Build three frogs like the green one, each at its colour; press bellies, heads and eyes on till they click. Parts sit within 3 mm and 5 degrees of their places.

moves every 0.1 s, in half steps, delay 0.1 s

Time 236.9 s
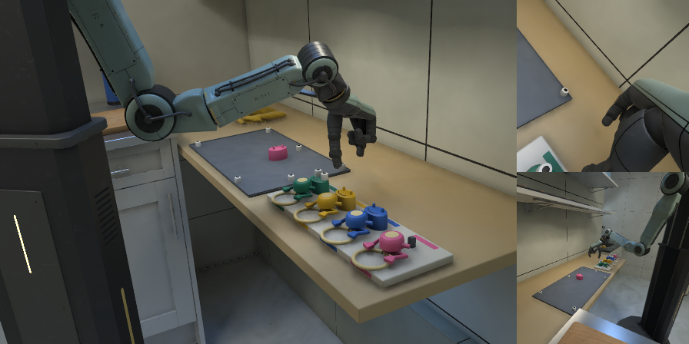C521 R547603530501600499566500575044t519513649i520599650m508552589r487548580e446562501

R473502572500432503500
R472500571500432503500
R470500569502430501500
R468500568502430501500
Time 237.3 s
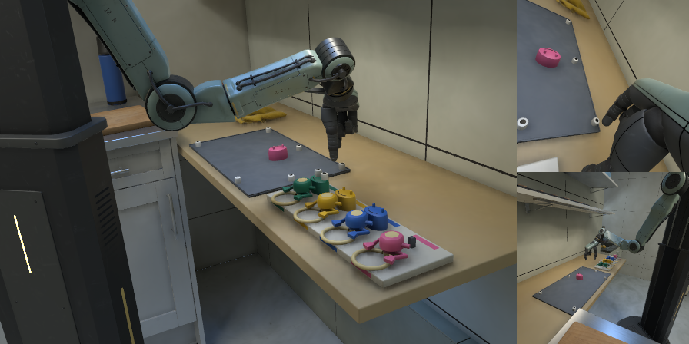C521 R542603544501600499526501597044t519513649i520599650m508552589r487548580e456558505

R465500566500432503500
R463498565500434503500
R463498562500434503500
R463500562500432503500
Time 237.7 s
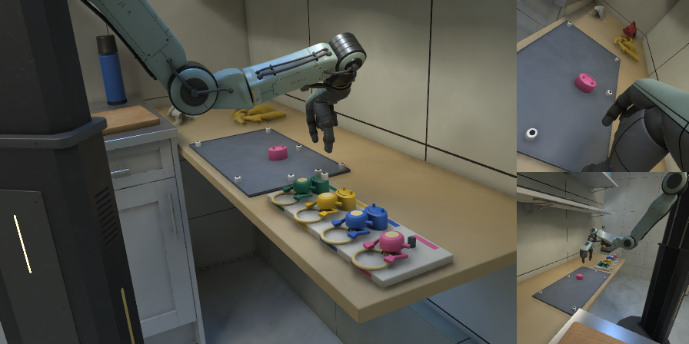C521 R534603561501600500467501594044t520513649i520599650m508552589r487548580e465553513

R461500561500434503500
R460498560500436500500
R458498556500436500500
R458500556500438500500
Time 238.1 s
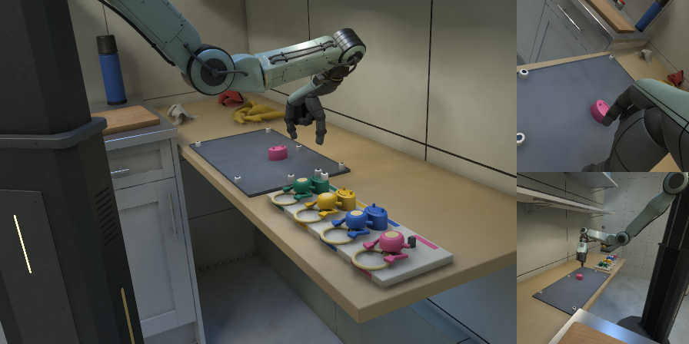C521 R525603574501600500425500566044t519513649i520599650m508552589r487548580e472546524

R466500562500444503500
R473500562499450504500
R475498549498454506500
R476498534498454506500
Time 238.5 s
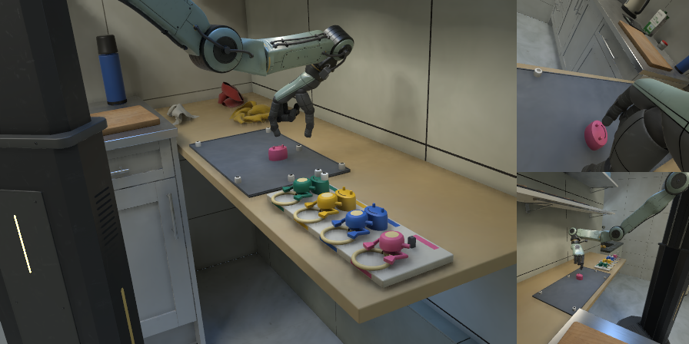C521 R517603588499600500404499527044t519513649i520599650m508552589r487548580e477536539

R477498528497452505500
R476504520498456503500
R473514513500462500500
R478520504502474497500
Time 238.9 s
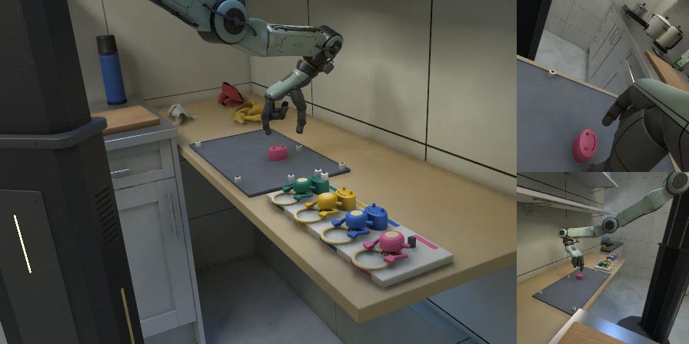C521 R511603594496600497401495491044t519513649i520599650m508552589r487548580e480524552

R487520498502486497500
R493514495
hold
R500500500
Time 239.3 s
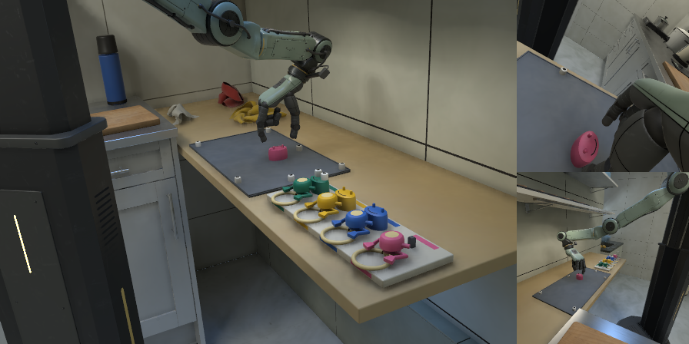C521 R508607594498600498403497477044t519513649i520599650m508552589r487548580e477526553

hold
hold
R498504499501500498500
R497510498
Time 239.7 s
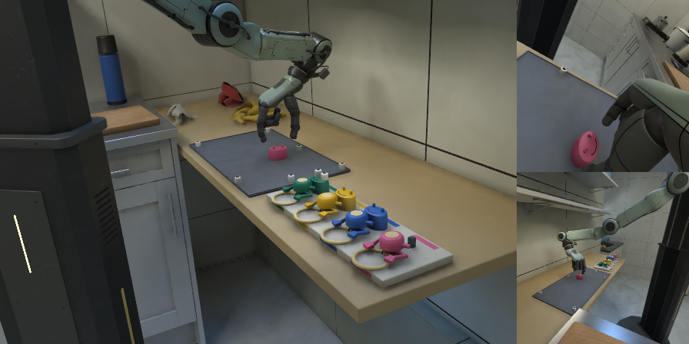C521 R508608594498600498403497478044t519513649i520599650m508552589r487548580e476526553

R496520495503498500500
R495530494504496498500
R493530495502498497500
R497522498
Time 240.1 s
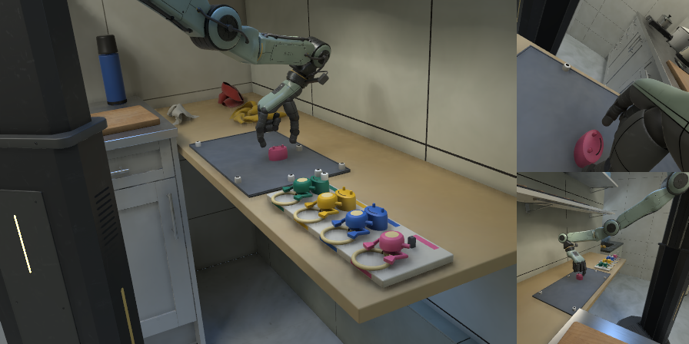C521 R507611593499600499403498477044t519513649i520599650m508552589r487548580e475529552

R498516499
R500514500i500499500
R500510500t500504499i500495500
R500506500
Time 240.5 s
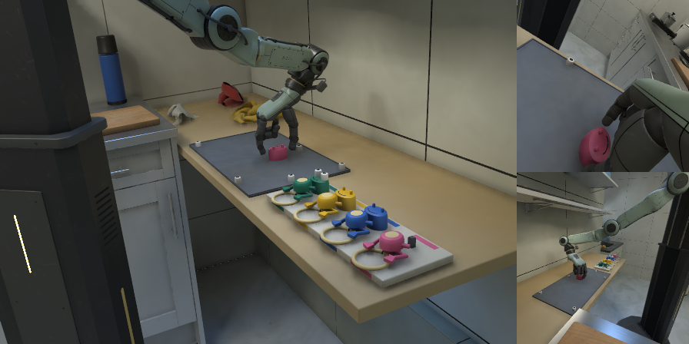C521 R507616593500600500403500476044t520513649i520599650m508552589r487548580e476527553

R500504500t500505500i500495500
Rt500504500i500495500
Rt500504500i500495500
Rt500504500i500496500
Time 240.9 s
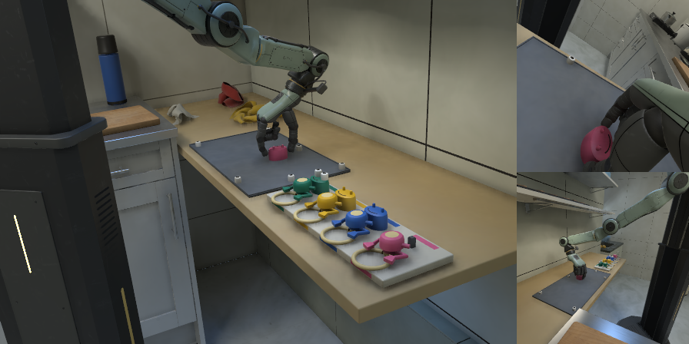C521 R507617593500600500403500476036t520518648i520594650m508552589r487548580e476526553

Rt500501500i500499500
Rt501512499i501488499m500500498r500500498
Rt502523496i503477496m500500496r500500496
R500494500t503530493i504471492
R501488498m500500496r500500496
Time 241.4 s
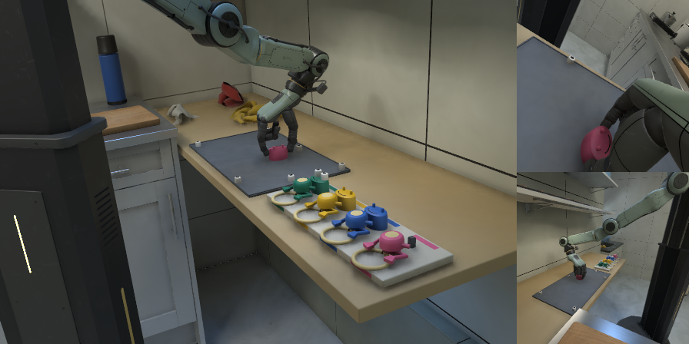C521 R507617593500600500403500476031t519521649i520589650m508552587r487548578e476526553

R511470495500512500500t503532492i504470491m500500496r500500497
R525450493499528502500i504470492m500500496r500500497
R544440487498548503500m500500496r500501497
R559442476498566503500m500500496r500501497
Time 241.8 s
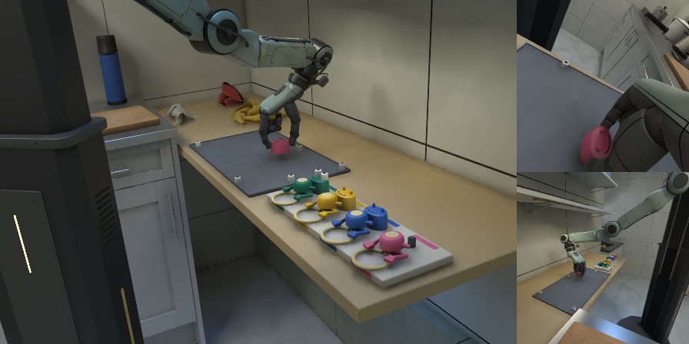C521 R510610592500600500401500486029t519522649i519588650m508552582r487548573e476530549

R562458458499570502500
R554478442501564498500m500501497r500501497
R548492433502560497500
R546498432502560497500
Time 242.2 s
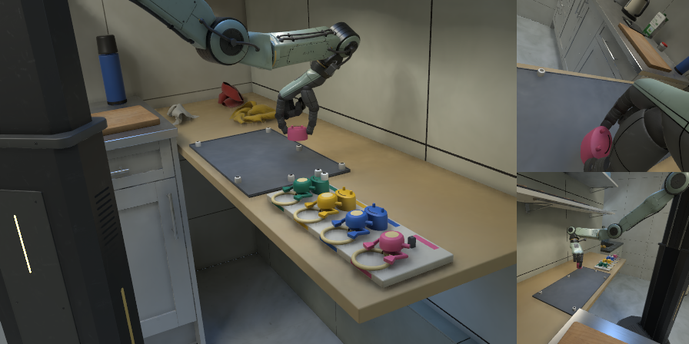C521 R522601584499600499406499535029t520522649i519588650m508553578r487550570e479535536

R547502431501560498500m500501499r500502499
R550502430500562500500
R551502428500564500500
R550500427498564499500
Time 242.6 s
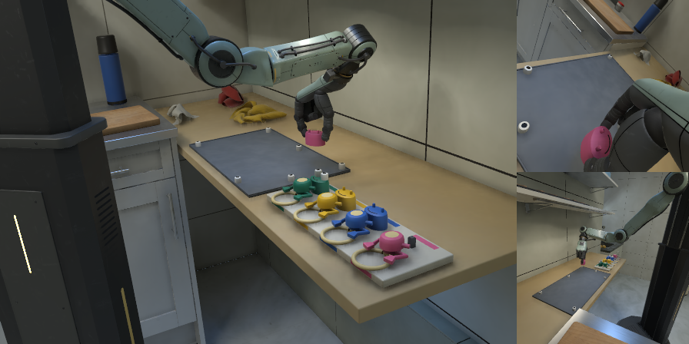C521 R532601570500600501428500570030t520522649i519588650m508554576r487551568e477543521

R546500425498564499500
R545500424500566500500
R543500423500566500500
R541500421500566497500
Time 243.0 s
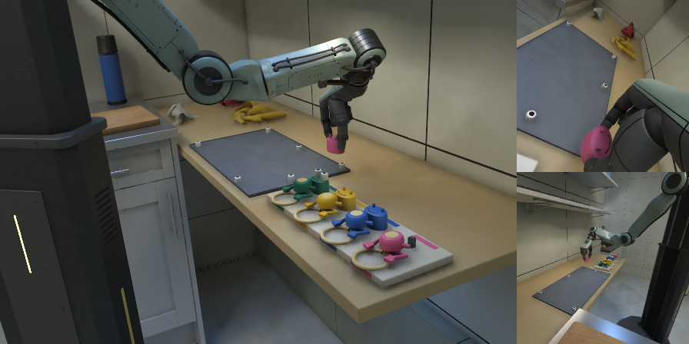C521 R543601554500600500471500596030t520522649i519588650m508554576r487552568e472549509

R538500419500566497500
R534500418498566499500
R531500419498566499500
R529502418498568499500
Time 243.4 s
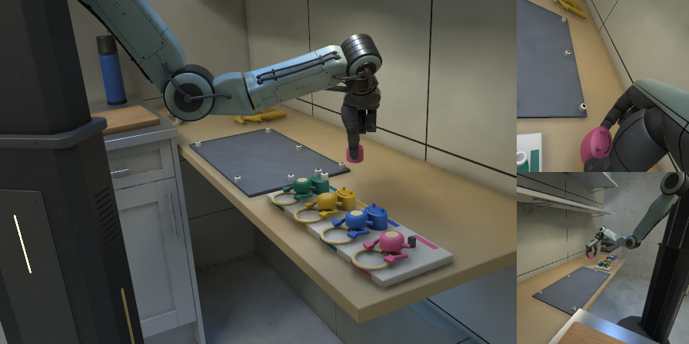C521 R553601534500600501529499596030t520522649i519588650m508554576r487552568e464554501

R528502417498568499500
R523500416498566499500
R519500415498566499500
R518500417497566500500
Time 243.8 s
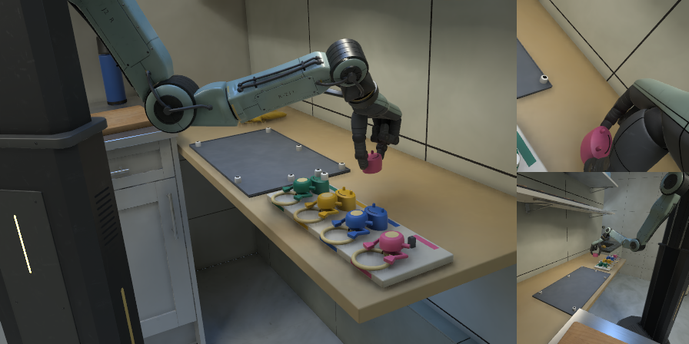C521 R558601517500600501569499573030t520522649i519588650m508554576r487552568e456558496

R515502420497566500500
R513500420497568498500
R509502423496568499500
R507500424497566500500
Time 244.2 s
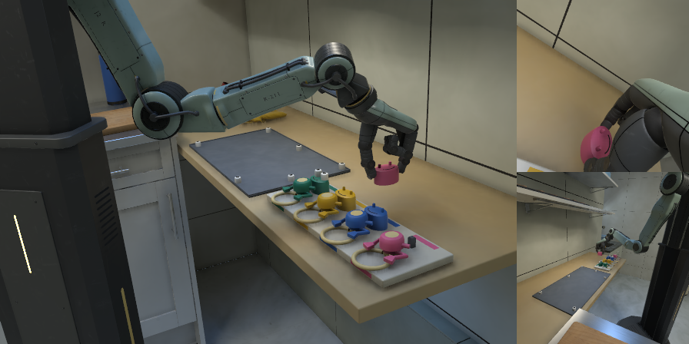C521 R562601496500600501597500522030t520522649i519588650m508554576r487552568e450560495

R506500423497566500500t502532492
R505502425497568500500
R502502428497568500500
R500500431497566500500
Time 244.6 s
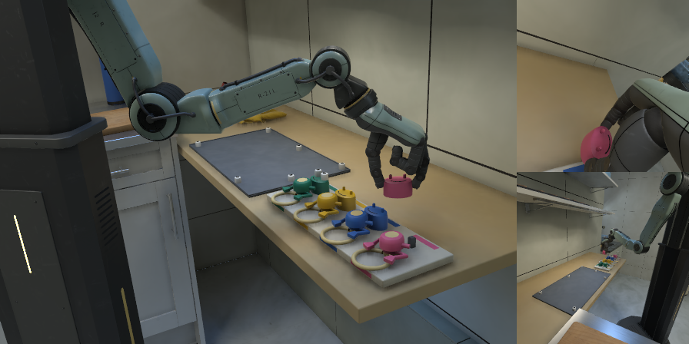C521 R564601479500600501596500471030t519522649i519588650m508554576r487552568e450561495

R499498433496566502500
R499500433496568502500
R497502436496566502500
R495502442497562500500
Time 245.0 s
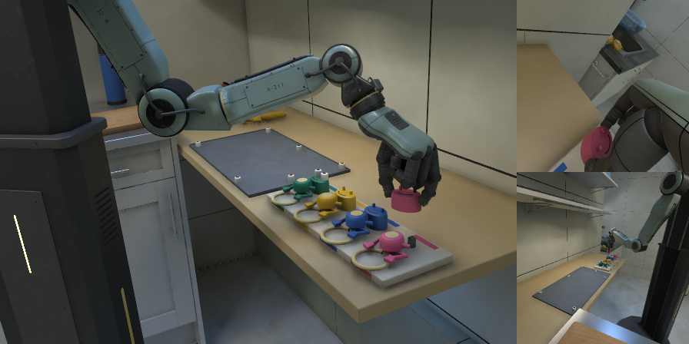C521 R564601463501600501568500427030t519522649i519588650m508554576r487552568e455558494

R495514455499550502500
R498530469498534503500
R499532484498520503500
R499524494
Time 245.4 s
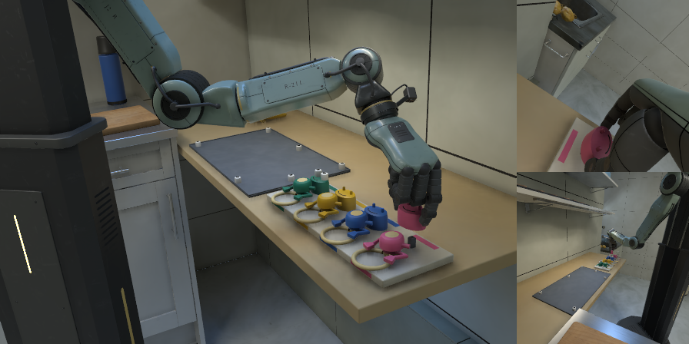C521 R563603454501600501538500408030t519522649i519588650m508554576r487552568e463555492

R500514500
R499504502
R499500502498500499500
hold
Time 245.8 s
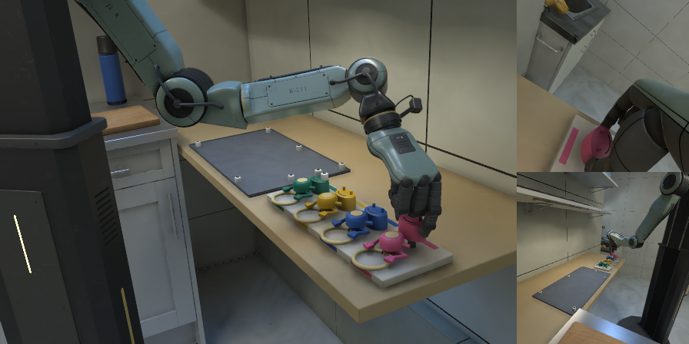C521 R563608452500600500533500406030t519522649i519588650m508554576r487552568e464554492

hold
R500500500500502500500
R500504500501504498500
R500506500501504498500
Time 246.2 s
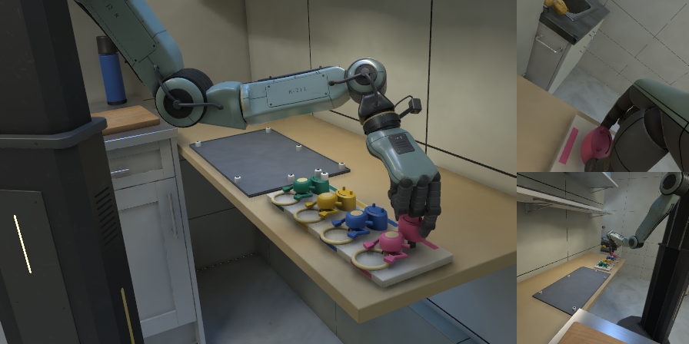C521 R563608452500600500532499405030t519522649i519588650m508554576r487552568e464554492

R500508500
R500512500
R500520500
R498518499
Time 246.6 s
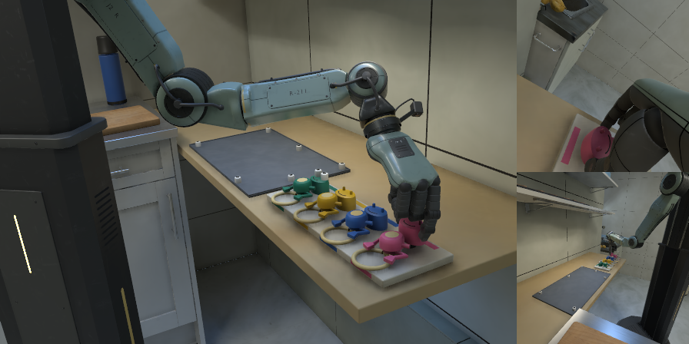C521 R563610452501600500530500405030t519522649i519588650m508554576r487552568e464554492

hold
hold
R500504500
Rt504533491i505469491
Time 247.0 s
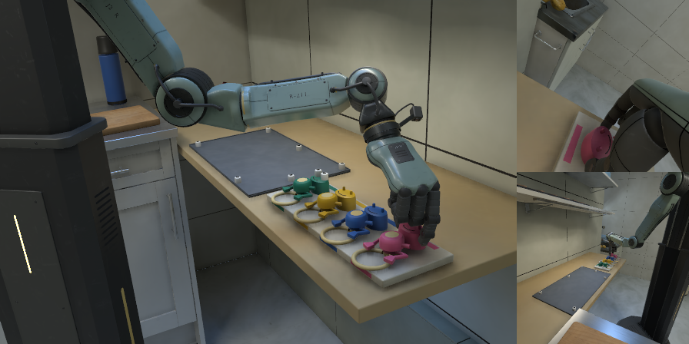C521 R563612452501600500530500405030t518522648i519588650m508554576r487552568e464554492

R498510499t506545486i508458485
R498518499t506546484i508456483
R498524499t506547484
R498532499
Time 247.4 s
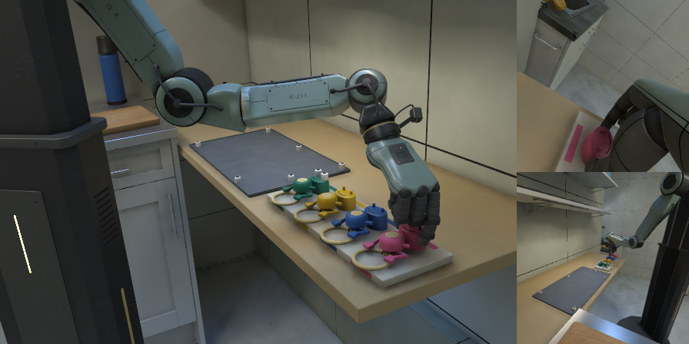C521 R563613452501600500530500405030t518522649i519588649m508554576r487552568e464554492

R498540499
R500542500
R497542500
R497540500
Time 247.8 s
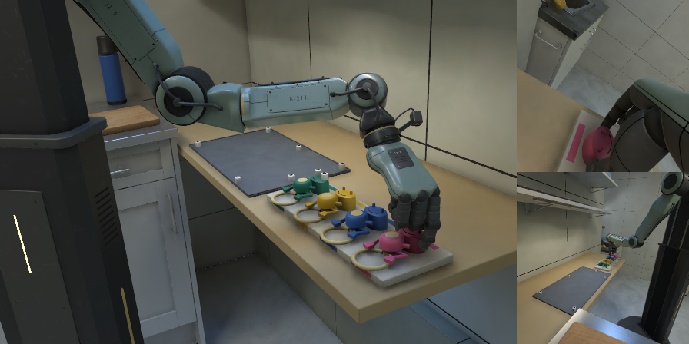C521 R563615452502600501530500405030t516521648i519587649m508554576r487552568e465553492

R497530500
R497516500
R497510500
R497508500
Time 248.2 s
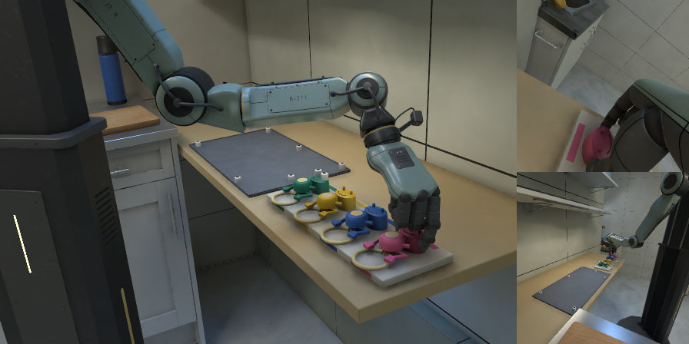C521 R563614452501600501530501405030t517522648i519587649m508554576r487552568e465554492

R497508500
hold
hold
R499502502499504502500
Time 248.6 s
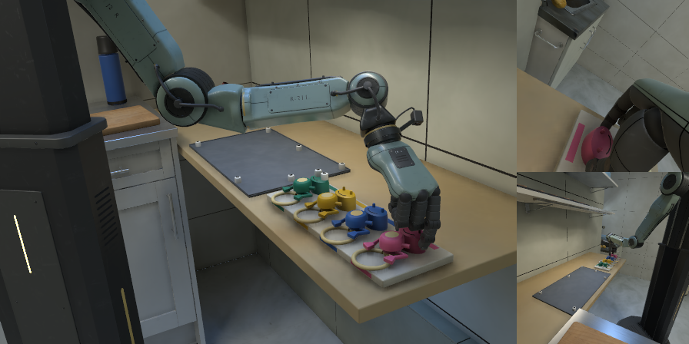C521 R563614452501600501530500405030t517522648i519587649m508554576r487552568e464554492

R500496500499508502500
R500496500
R500494500498502499500
hold
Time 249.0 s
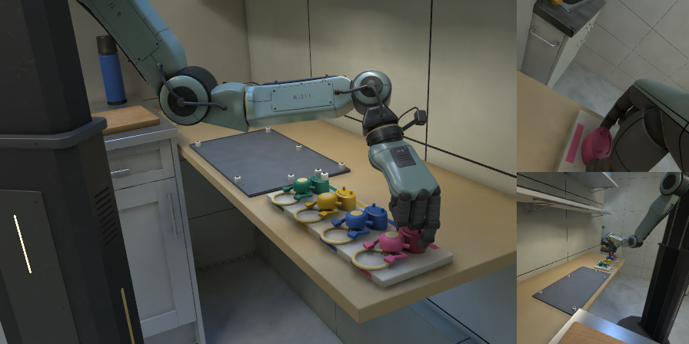C521 R563614452500600501527501404030t517522648i519587649m508554576r487552568e465553492

hold
R500498500500504500500t503525495i503477495
R500502500t500501500i500500501
Rt500499500i500501500
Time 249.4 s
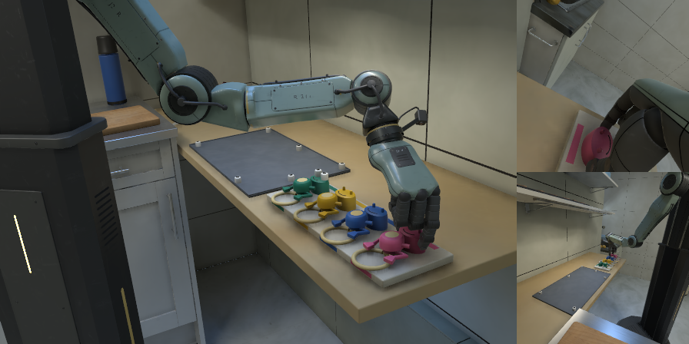C521 R563614452501600501525501403031t516521648i519588650m508554576r487552568e466553492

hold
R497502500500502500500t501500500i500500499
Rt501500500
Rt501496500i500504500m500500501r500500501
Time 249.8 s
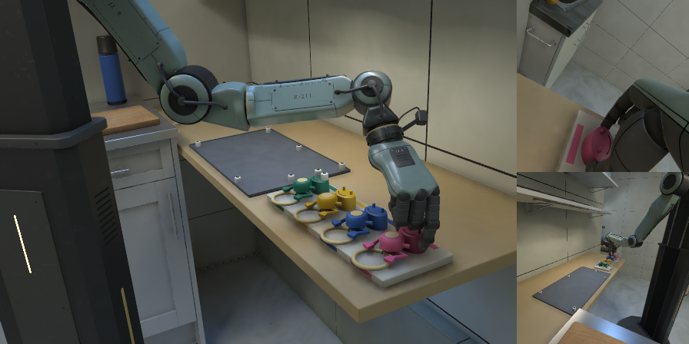C521 R563614452501600501525500403034t516519648i519590649m508554576r487552568e466553492

Rt502492500i500509501m500499506r500498505
Rt502494500i500509501m500498509r500497508
Rt502499500i500504500m500498509r500497508
R500496500t501502500i500499500m500500507r500499506
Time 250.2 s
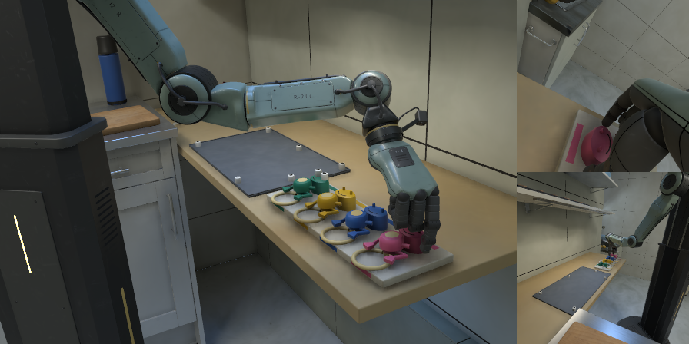C521 R563614452501600501525500403044t518513649i519599650m508552583r487549574e466553492

R500490500r500500504
R500476500m499501503
R500462500t500501500r500500501
R500460500m500500501
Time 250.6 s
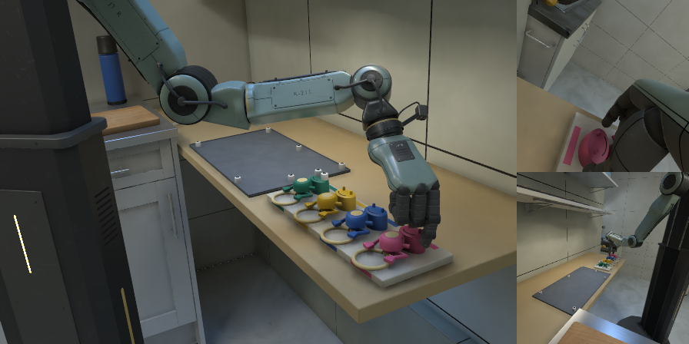C521 R563610452501600501524500403041t519515649i519597650m508553589r487549579e466553492

R500464500
R500478500
R500490500
hold
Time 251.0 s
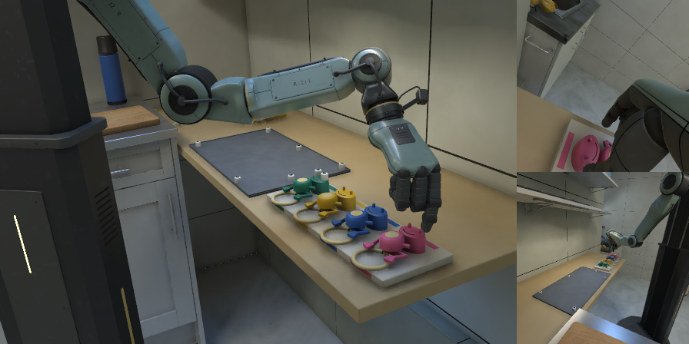C521 R563604452501600501525500403041t519515648i519597650m508553590r487549579e466553492

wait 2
Ri500501500
Rt500494501i500507501
Rt500485502i500517501
Rt500477500i500523499
Rt501479498i501520497
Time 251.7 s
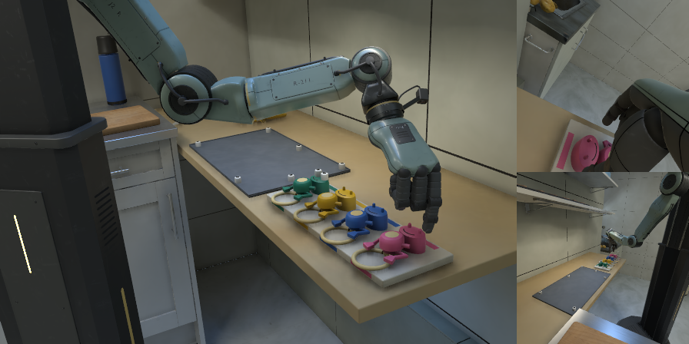C521 R563604452501600501525500403046t519512649i519602651m508553590r487549579e466553492

Rt501487497
hold
hold
hold
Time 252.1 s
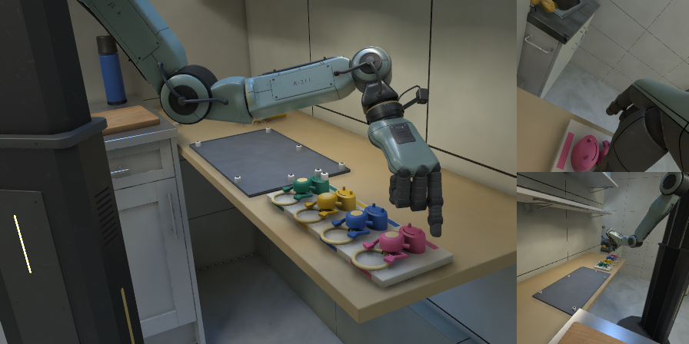C521 R563604452501600501525500403082t520488648i520625648m508553590r487549579e466553492

R498500506500498500500t500508501i500497501
R496500517500494500500t500511501i500494501
R488502541500488500500t500513501i500491501
R479502566500482500500t500511500i500490500
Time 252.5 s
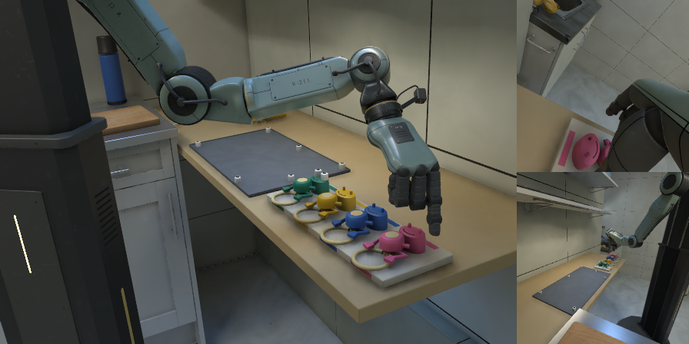C521 R563604453501600501526500403077t520492648i520624649m508553590r487549579e465554493

R473502586500476500500t499511500i499490500
R471502599500474500500t500510499i500490500
R470504604500472500500t500510493i500490500
R471504602502472501500t501511485i500489494
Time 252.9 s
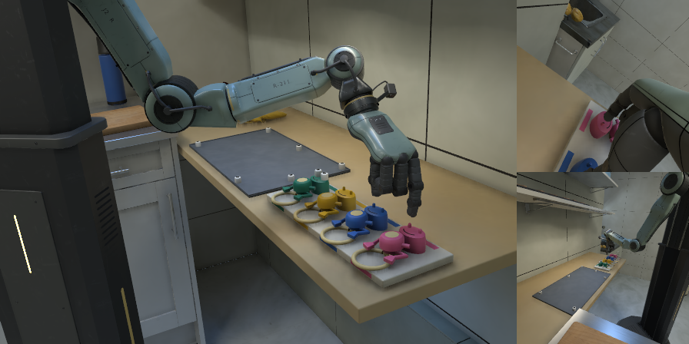C521 R557604472501600500542500409053t519508648i519609650m508553590r487549579e455559499

R469504601502472501500t502510483i500489489
R469504601502472501500i502490484
R471502602502470501500t501506494i502492487
R471502602502470501500t500507497i502492492
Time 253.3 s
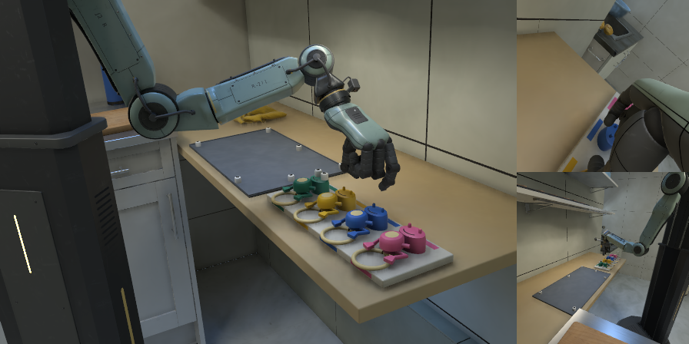C521 R551605492500600500559500419034t521521633i520594641m508553590r487549579e444562504

R471504602502472501500t500510498i501491497
R471504602502472501500i501494499
R471504602502472501500i501495500
R471502602503472500500t501500500i501496500
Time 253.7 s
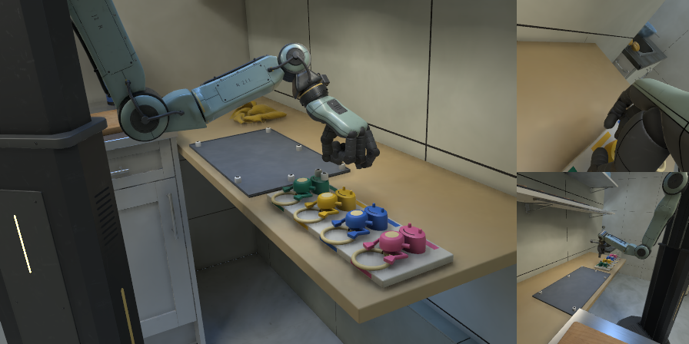C521 R544606518500600500577500436017t522531628i523582630m508553590r487549579e437564507

R471504602502472501500i500497500
R470504604502470501500t500501500i500498500
R471502602502470501500t500501500i500498500
R471502602502472501500t500508497i501491496m500500497r500500498
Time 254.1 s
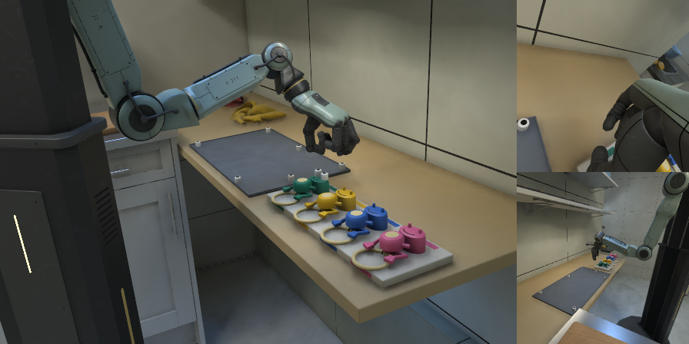C521 R538606538500600499588500452015t523532628i523579630m508553590r487549579e434565510

R471502602503472502500t500501500i499500500m499500500r500500501
R471504602503472502500t500500501i500502501m500500501
R471504602502472501500
R470502604502472501500
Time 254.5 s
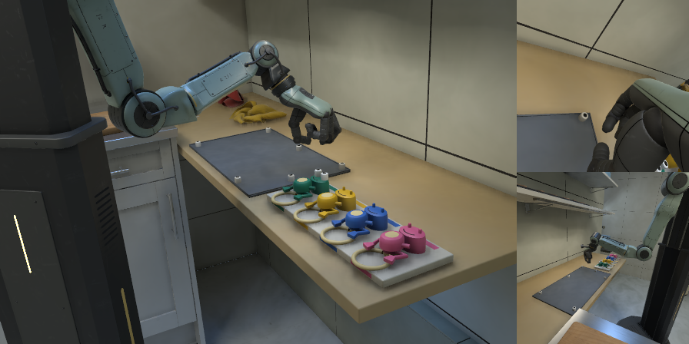C521 R530607563499600500597501475010t522535628i523577630m508553589r487549580e433564514

R471502602503472500500
R471502602502470501500
R471502602502470501500
R471502602502472501500
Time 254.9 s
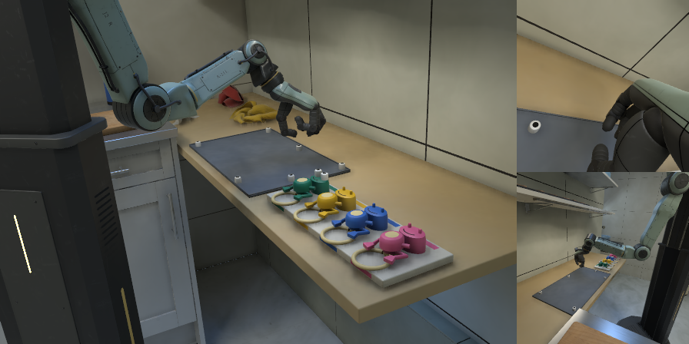C521 R523608586499600499600501497012t522534629i524578631m508553590r487549580e435563521

R471502602502472501500
R471500602502472501500
R471500602503472500500
R469500601503472500500
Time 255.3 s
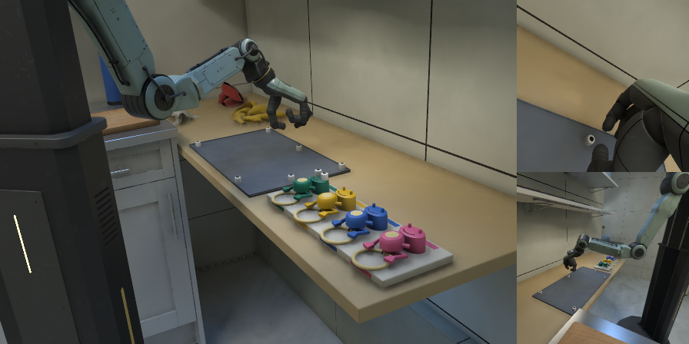C521 R516608609498600499598502519012t522534629i524578631m508553590r487549580e438559531

R471500599502472501500
R471498602502472501500
R471498602502472501500
R472500601502472501500
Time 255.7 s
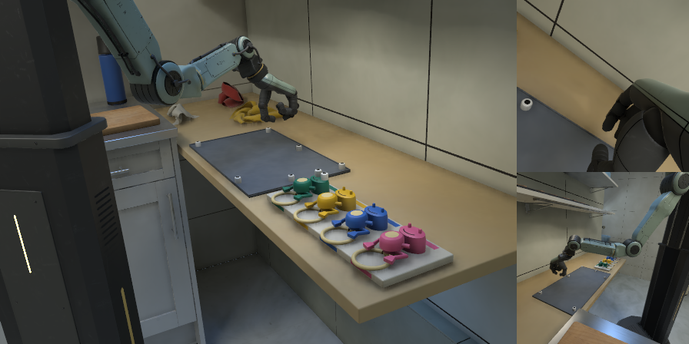C521 R510608632498600499592502540012t522534629i524578631m508553590r487549580e440554543

R475508597501472498500
R475520590503474500500
R481536568502482501500
R490548542503488500500
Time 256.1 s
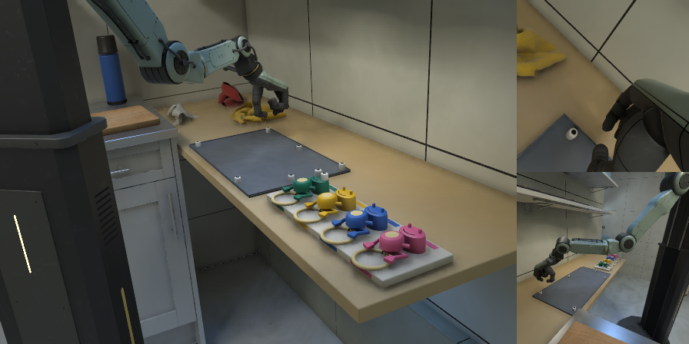C521 R504610651499600498582502557012t522534629i524578631m508553590r487549580e444544557

R496542519503494500500
R499526504
R501512498
hold
